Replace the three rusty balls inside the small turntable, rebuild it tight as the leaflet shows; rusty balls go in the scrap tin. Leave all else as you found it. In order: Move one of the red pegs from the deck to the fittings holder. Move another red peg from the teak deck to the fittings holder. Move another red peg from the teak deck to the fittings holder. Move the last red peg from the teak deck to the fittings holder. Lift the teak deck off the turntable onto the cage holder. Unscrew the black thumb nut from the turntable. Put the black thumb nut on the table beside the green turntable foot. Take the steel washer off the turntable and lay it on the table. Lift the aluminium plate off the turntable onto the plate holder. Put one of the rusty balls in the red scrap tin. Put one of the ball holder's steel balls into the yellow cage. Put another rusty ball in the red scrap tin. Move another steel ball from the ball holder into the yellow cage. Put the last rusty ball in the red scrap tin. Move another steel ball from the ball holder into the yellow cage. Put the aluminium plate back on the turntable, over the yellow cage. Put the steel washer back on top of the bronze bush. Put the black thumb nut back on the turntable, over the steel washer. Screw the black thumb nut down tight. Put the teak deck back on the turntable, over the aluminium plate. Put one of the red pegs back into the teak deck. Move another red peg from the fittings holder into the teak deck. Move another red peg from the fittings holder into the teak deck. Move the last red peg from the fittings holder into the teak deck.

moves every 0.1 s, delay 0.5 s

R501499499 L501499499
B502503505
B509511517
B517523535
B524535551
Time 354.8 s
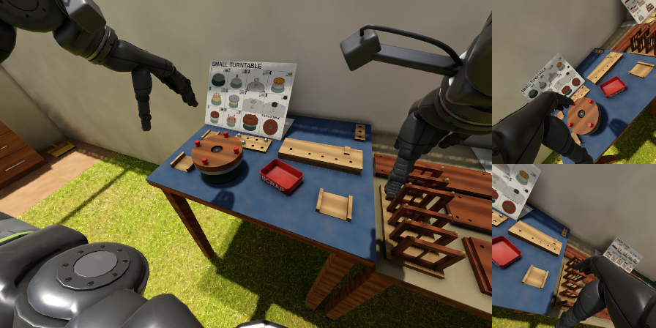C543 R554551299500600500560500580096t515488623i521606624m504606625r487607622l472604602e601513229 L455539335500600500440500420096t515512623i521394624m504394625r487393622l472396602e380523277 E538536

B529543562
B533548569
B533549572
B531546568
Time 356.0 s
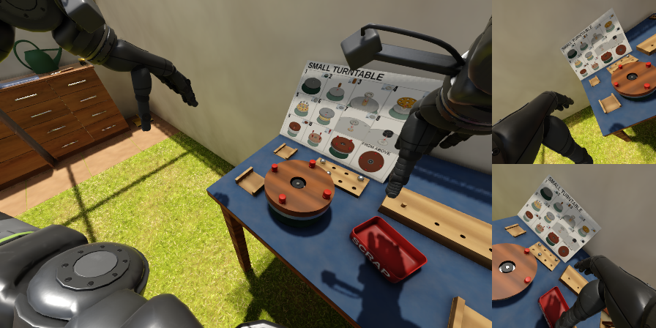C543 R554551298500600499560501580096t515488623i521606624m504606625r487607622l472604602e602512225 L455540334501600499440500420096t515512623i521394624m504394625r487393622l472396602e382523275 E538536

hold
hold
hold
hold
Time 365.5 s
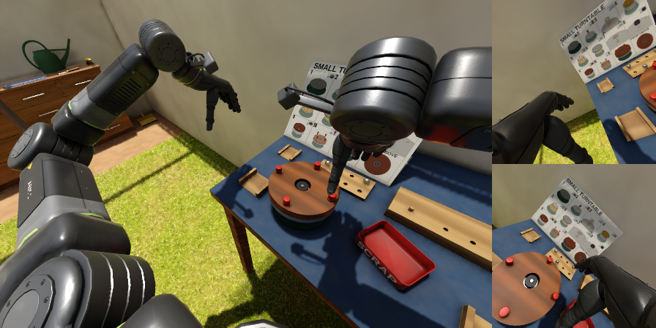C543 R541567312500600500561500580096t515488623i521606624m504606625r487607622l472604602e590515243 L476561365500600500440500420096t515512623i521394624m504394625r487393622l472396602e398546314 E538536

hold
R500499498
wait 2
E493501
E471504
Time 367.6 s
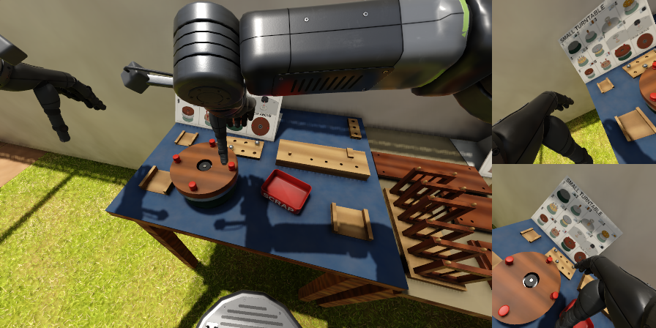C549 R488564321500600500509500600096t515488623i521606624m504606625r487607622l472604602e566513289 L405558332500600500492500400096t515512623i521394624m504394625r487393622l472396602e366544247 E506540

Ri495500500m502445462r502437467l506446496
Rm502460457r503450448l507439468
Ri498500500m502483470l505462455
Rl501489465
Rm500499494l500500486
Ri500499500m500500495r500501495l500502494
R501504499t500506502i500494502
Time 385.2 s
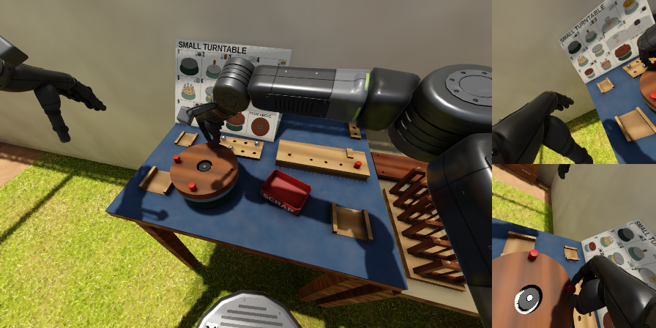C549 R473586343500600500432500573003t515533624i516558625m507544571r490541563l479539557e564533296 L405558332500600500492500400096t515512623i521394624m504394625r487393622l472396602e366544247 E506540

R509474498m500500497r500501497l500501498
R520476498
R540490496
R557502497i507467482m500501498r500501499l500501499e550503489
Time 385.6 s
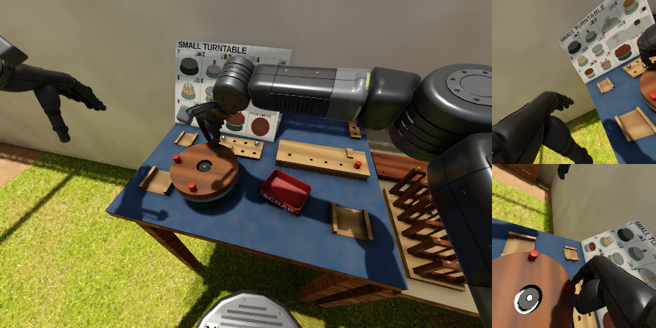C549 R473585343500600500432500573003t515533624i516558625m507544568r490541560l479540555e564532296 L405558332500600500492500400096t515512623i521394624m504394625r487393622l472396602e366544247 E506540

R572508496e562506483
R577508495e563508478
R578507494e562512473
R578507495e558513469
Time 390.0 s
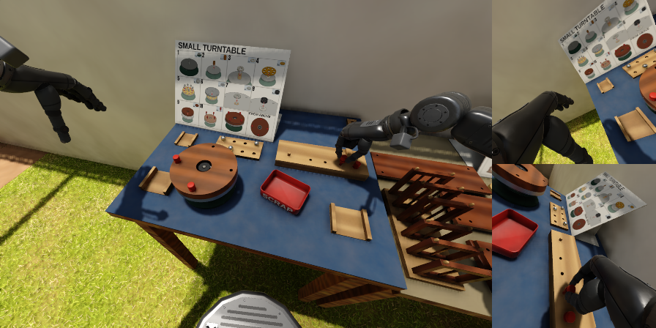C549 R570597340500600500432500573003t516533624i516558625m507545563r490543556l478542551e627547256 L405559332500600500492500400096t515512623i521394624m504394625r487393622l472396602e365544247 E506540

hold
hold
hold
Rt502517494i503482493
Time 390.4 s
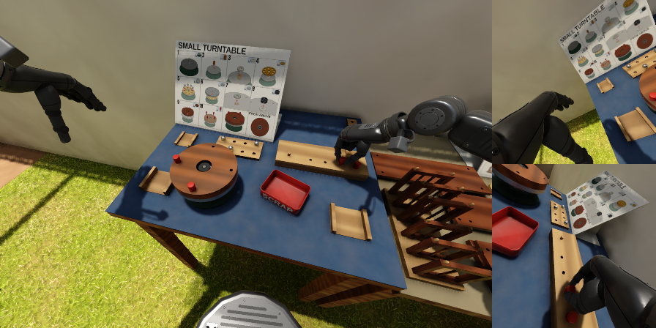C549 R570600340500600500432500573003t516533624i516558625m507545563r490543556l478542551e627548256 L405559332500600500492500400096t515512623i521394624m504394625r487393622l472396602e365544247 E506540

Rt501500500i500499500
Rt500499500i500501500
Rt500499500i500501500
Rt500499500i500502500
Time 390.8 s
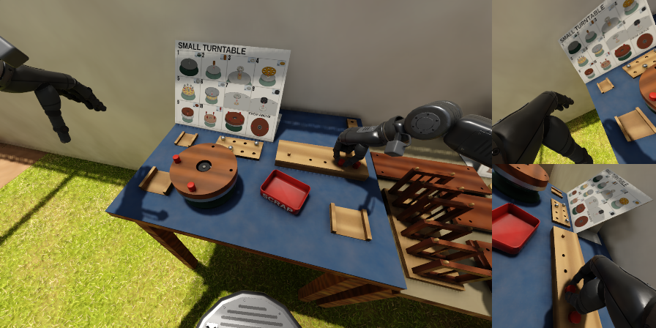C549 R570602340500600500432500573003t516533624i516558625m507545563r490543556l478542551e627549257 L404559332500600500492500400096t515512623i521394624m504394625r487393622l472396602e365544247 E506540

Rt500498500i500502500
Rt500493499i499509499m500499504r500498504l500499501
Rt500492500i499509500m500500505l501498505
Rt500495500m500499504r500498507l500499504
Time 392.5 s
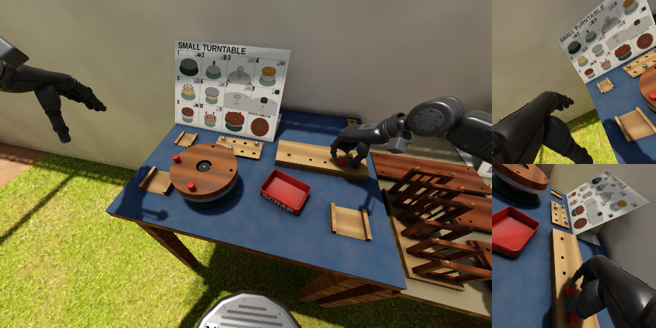C549 R570598340500600500432500573019t515523624i515571625m506543573r490541566l478540559e627548256 L404559332500600500492500400096t515512623i521394624m504394625r487393622l472396602e365544247 E506540

R429485477e474484532
R429485476e466483536
R428485476e459482538
R429485477e455482537
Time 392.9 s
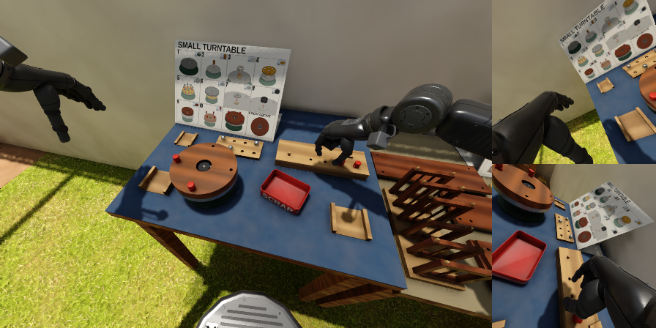C549 R552592334500600500432500573019t515523624i515571625m506544574r490541566l478539559e625544260 L404558332500600500492500400096t515512623i521394624m504394625r487393622l472396602e365544247 E506540

R429485477e449482536
R429485477e442482534
R429485477e439482530
R429485477e434481525
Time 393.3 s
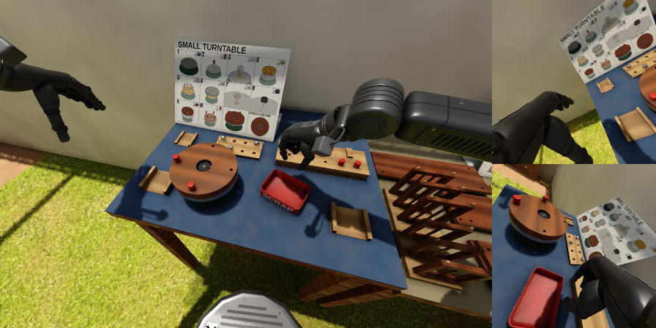C549 R525587325500600500432500573019t515523624i515571625m506544574r490541566l478539559e615538272 L405558332500600500492500400096t515512623i521394624m504394625r487393622l472396602e365544247 E506540

R434486478e435484519
R440487479e440486513
R452492483e450492508
R467500488e464497505
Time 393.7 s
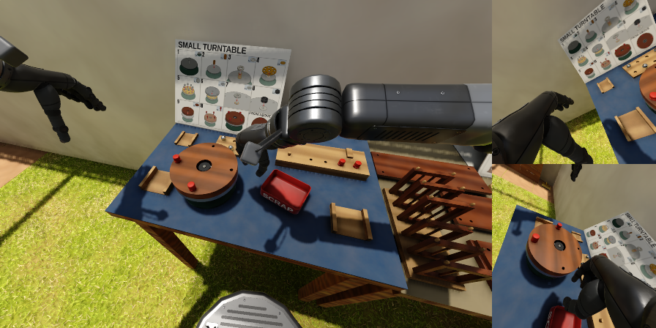C549 R498581316500600500432500573019t515523624i515571625m506544574r490541566l478539559e596531285 L405559332500600500492500400096t515512623i521394624m504394625r487393622l472396602e366544247 E506540

R482506493
hold
hold
hold
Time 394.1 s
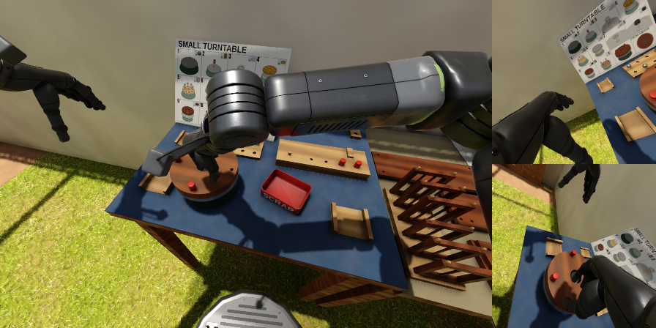C549 R473576308500600500432501573019t515523624i515571625m506544574r490541566l478539559e573524293 L405558332500600500492500400096t515512623i521394624m504394625r487393622l472396602e366544247 E506540

hold
hold
hold
hold
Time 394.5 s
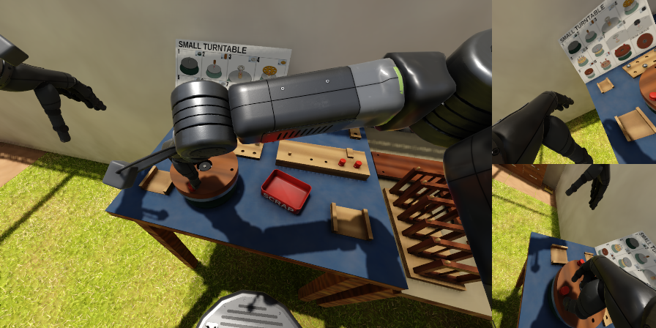C549 R466578306500600500432500573019t515523624i515571625m506544574r490541566l478539559e563524294 L405558332500600500492500400096t515512623i521394624m504394625r487393622l472396602e366544247 E506540

hold
hold
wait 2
R500507499
R499514499
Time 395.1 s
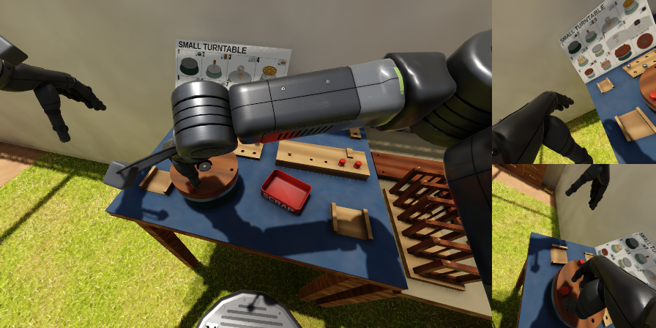C549 R466578306500600500432500573019t515523624i515571625m506544574r490541566l478539559e563524294 L405558332500600500492500400096t515512623i521394624m504394625r487393622l472396602e366544247 E506540

R499519499
R500516499
R501510499
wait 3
Rt500504500i500495500
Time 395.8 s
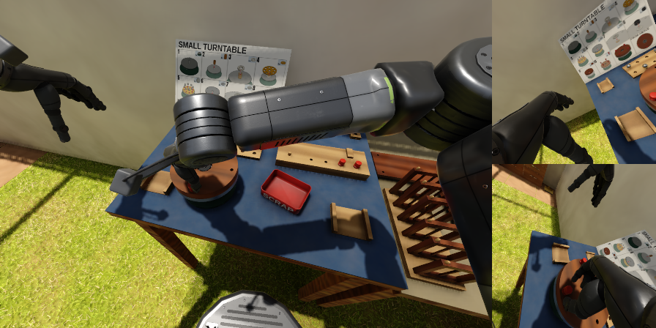C549 R466583306500600500432500573019t515523624i515571625m506544574r490541566l478539559e562526295 L405558332500600500492500400096t515512623i521394624m504394625r487393622l472396602e366544247 E506540

hold
Rt500504500i500495500
Rt499503500i500495500
Rt499503500i500495500
Rt500503500i501494500
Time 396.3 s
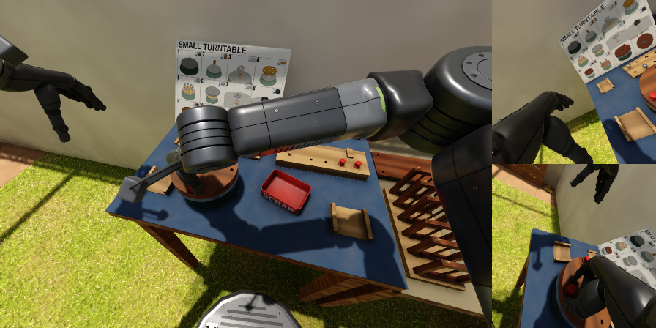C549 R466585306500600500432500573019t515523624i515571625m506544574r490541566l478539559e562528296 L405558332500600500492500400096t515512623i521394624m504394625r487393622l472396602e366544247 E506540

Rt500504500i500494500
Rt500504500i500499499
Rt500504500i500500499
Rt501511497i502486496m500500499r500500499
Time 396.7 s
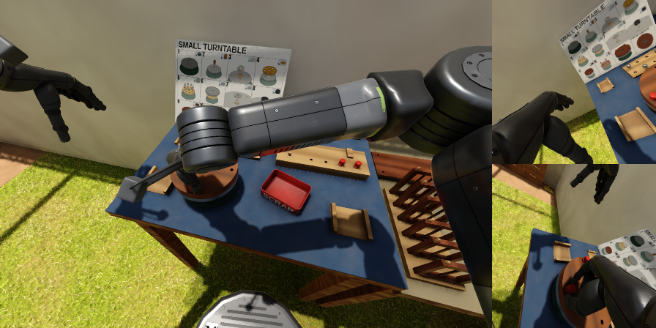C549 R466585306500600500432500573011t515528624i515564626m506544574r490541566l478539559e562528296 L405558332500600500492500400096t515512623i521394624m504394625r487393622l472396602e366544247 E506540

Rt503522491i505473489m500500497r500500497l501500498
Rt504531485i507464482
Rt504532485i507467482m500500497r500500497l501500497
Rt504533485i507467482m500500497r500500497
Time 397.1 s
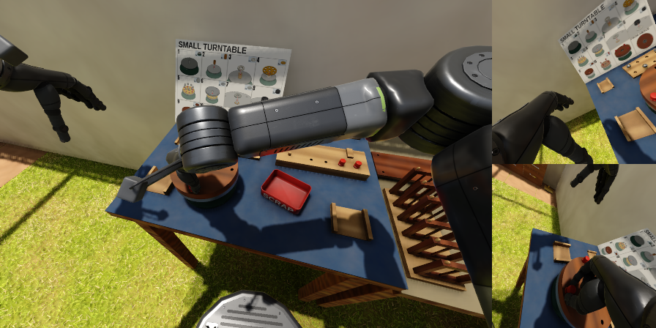C549 R466585306500600500432500573006t515531624i515561626m506544574r490541566l478539559e562528296 L405558332500600500492500400096t515512623i521394624m504394625r487393622l472396602e366544247 E506540

R501497498m500500497l500500498
R501494498m500500497r500500497l500500498
R500488498
R500481498m500500497r500501497l500501498
R504476500
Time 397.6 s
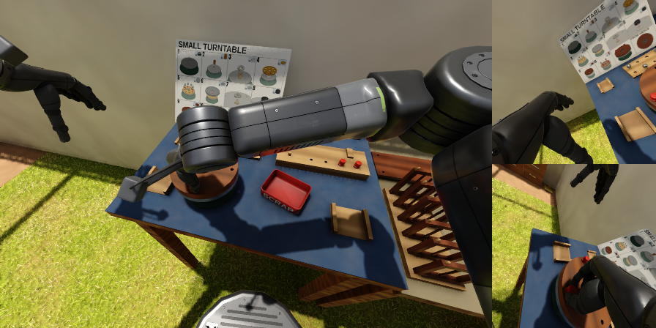C549 R466585306500600500432500573003t515533624i516558625m506544571r490541563l479540557e562528295 L405558332500600500492500400096t515512623i521394624m504394625r487393622l472396602e366544247 E506540

R511474502m500500497l500501498e512487495
R527482508m500500497r499501498l500501498e525491494 Le500498499
R546493516e544501492
R562500523e559508488
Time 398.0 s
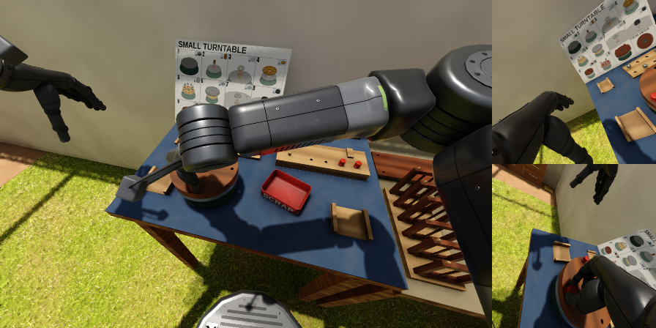C549 R466584306500600500432500573003t514533624i516558625m506544568r491540559l479540554e562527295 L405558332500600500492500400096t515512623i521394624m504394625r487393622l472396602e366544247 E506540

R572504525
R574504526
R574502526
R573503525e554515470
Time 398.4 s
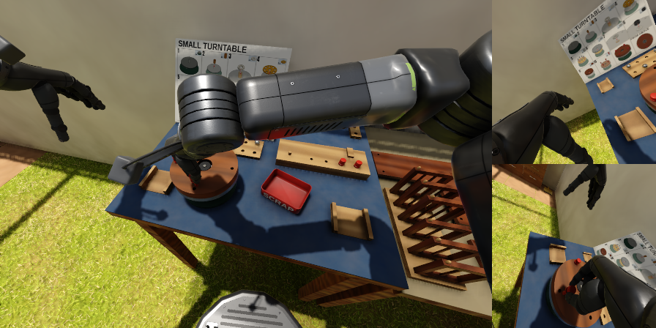C549 R470576307500600500432500573003t514533624i516557625m507544564r490541557l478541552e567523294 L405558332500600500492500400096t515512623i521394624m504394625r487393622l472396602e366544248 E506540

R573503525e548513468
R574503526
R574504526
R573503526
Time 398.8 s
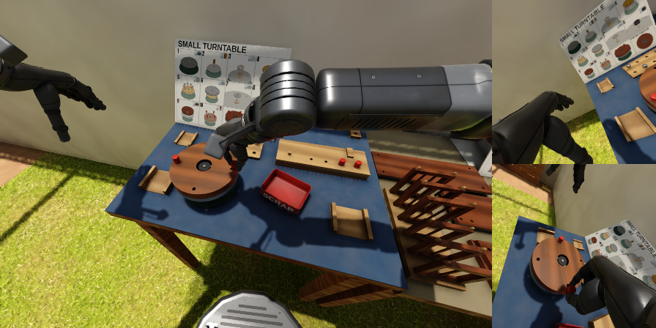C549 R494577317500600500432500573003t514533624i516557625m507544563r490542556l478541551e590528288 L405558332500600500492500400096t515512623i521394624m504394625r487393622l472396602e366543247 E506540

R570503524
R562503522e518509479
R551506517e512506485
R538511513
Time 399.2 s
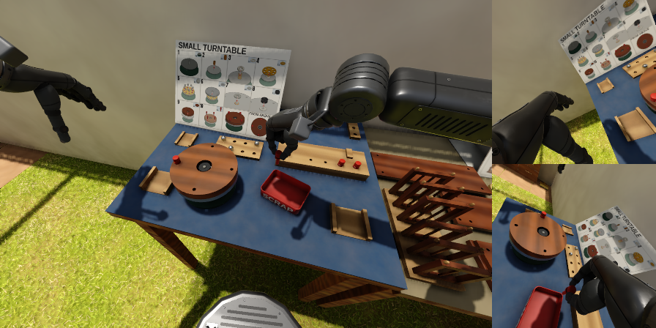C549 R521579327500600500432500573003t514533624i516557625m507544563r490542556l478541551e610534276 L405558332500600500492500400096t515512623i521394624m504394625r487393622l472396602e365544247 E506540

R527519509
R518523506t506533485i507468483m500501499r500501500
R510525503
R504521500
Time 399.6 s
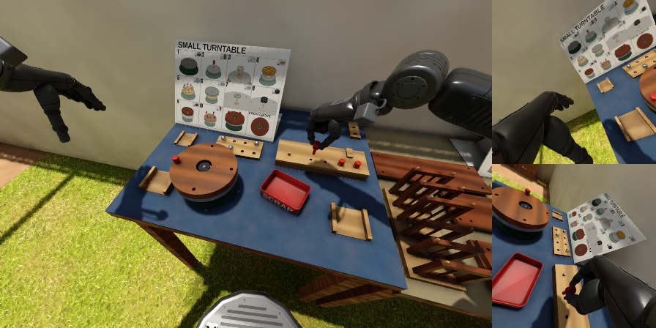C549 R547580337499600500432500573003t514533624i516557625m507544563r490542556l478541551e620540266 L404558332500600500492500400096t515512623i521394624m504394625r487393622l472396602e365544247 E506540

R501511499
hold
R500499499
hold
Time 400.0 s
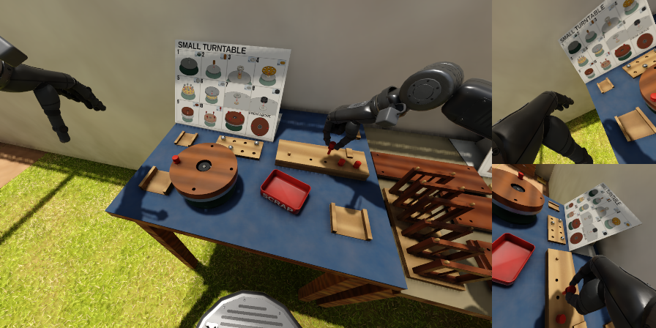C549 R559587342500600500432500573003t515533624i516557625m507545563r490542556l478541551e623543263 L404558332500600500492500400096t515512623i521394624m504394625r487393622l472396602e365544247 E506540

hold
hold
R500502500
R499505500
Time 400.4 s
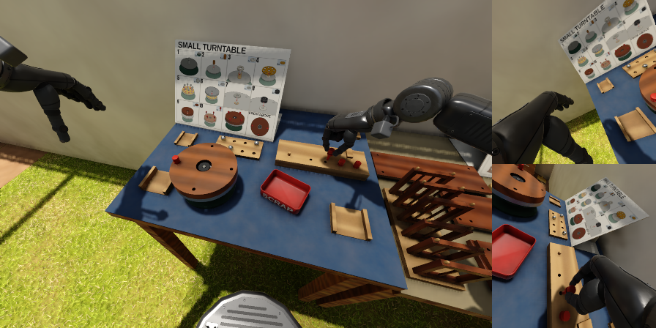C549 R560592342500600500432500573004t515533624i516557625m507545563r490543556l478541551e623546263 L405558332500600500492500400096t515512623i521394624m504394625r487393622l472396602e365544247 E506540

R500507500
R500505500
R500504499
R500503499
R500504499
R501504499
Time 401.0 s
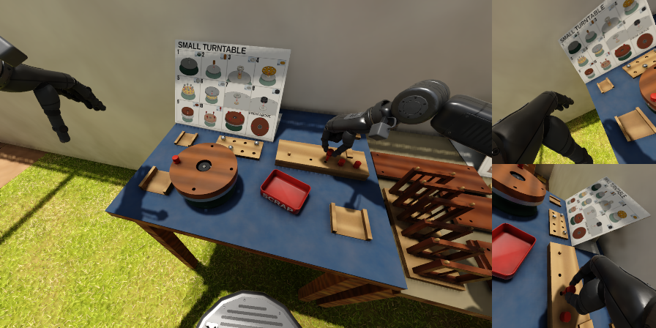C549 R559594342500600500432500573004t515533624i516557625m507545563r490543556l478541551e623546263 L404558332500600500492500400096t515512623i521394624m504394625r487393622l472396602e365544247 E506540

hold
hold
hold
R501504499
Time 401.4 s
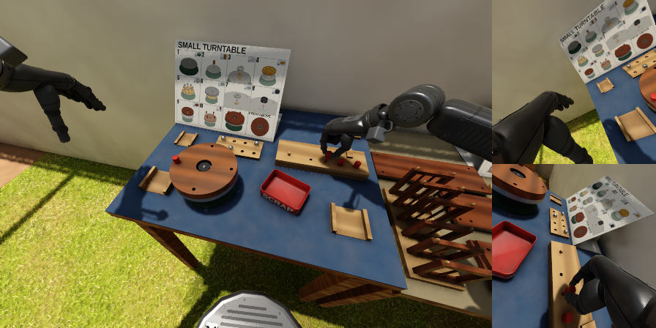C549 R559596342500600500432500573004t515533624i516557625m507545563r490543556l478541551e623547263 L405558332500600500492500400096t515512623i521394624m504394625r487393622l472396602e365544247 E506540

R501508499
R501512499
R501510499
R501506499
hold
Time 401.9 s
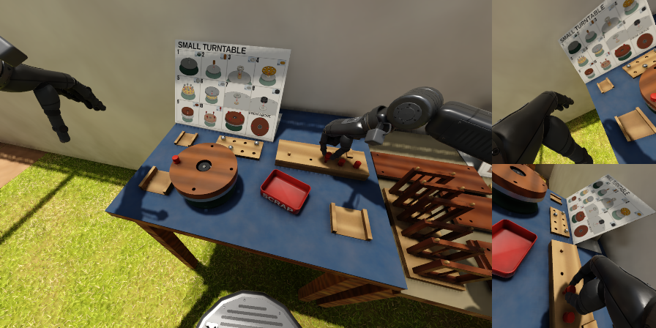C549 R559597342500600500432500573004t515533624i516557625m507545563r490543556l478541551e623548263 L405558332500600500492500400096t515512623i521394624m504394625r487393622l472396602e365544247 E506540

R500500499
hold
hold
hold
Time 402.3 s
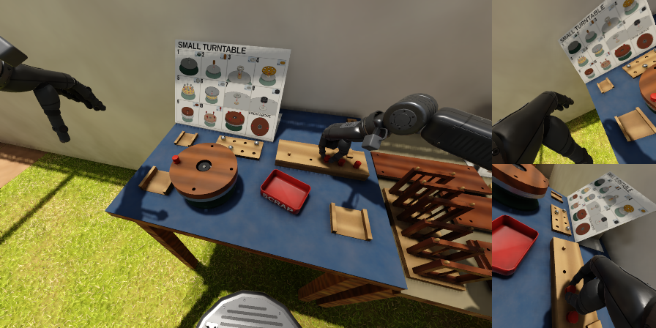C549 R560601342500600500432500573004t515533624i516557625m507545563r490543556l478541551e623549263 L404558332500600500492500400096t515512623i521394624m504394625r487393622l472396602e365544247 E506540

hold
hold
R500499499
hold
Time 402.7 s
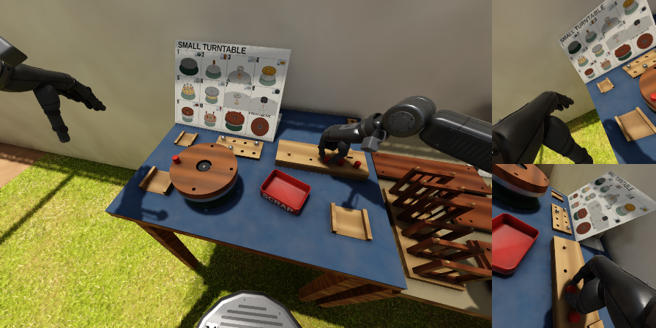C549 R560602342500600500432500573004t515533624i516557625m507545563r490543556l478541551e623550263 L404558332500600500492500400096t515512623i521394624m504394625r487393622l472396602e365544247 E506540

hold
Rt502518494i503483493
Rt500499500i500499500
Ri500501500
Rt500499500i500501500
Rt500499500i500502500
Rt500498500i499502500
Rt500492500i499510500m500499504r500500503l500499501
Rr500499504l501498505
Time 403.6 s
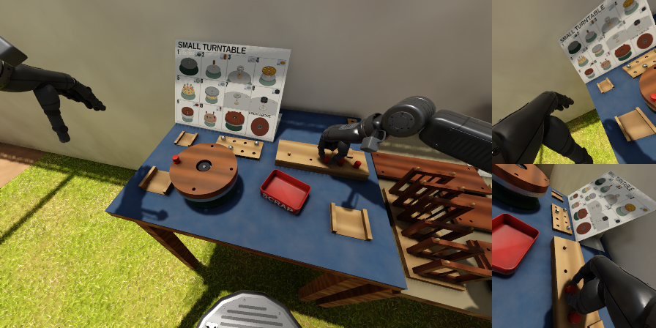C549 R559602342500600500432500573006t515531624i516559626m507545563r490543556l478541551e623550263 L404558332500600500492500400096t515512623i521394624m504394625r487393622l472396602e365544247 E506540

Rt500496500m500499508r500498507
Rm500500505l500499503
Rm499501504r500501503l500500502
Rm499500502r500500502l500500502
Rm500500502r500500502
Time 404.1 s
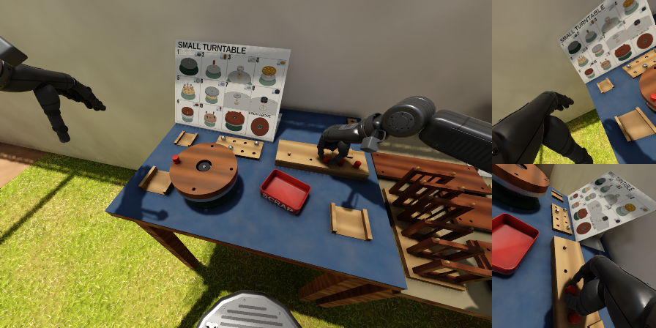C549 R559602342500600500432500573012t515527624i515563626m507545563r490543557l478541551e623550263 L404558332500600500492500400096t515512623i521394624m504394625r487393622l472396602e365544247 E506540

Rm500500502l500500502
R499493499m500500502r500499501e499494501
R497482499r500499501
R486475498l501500501
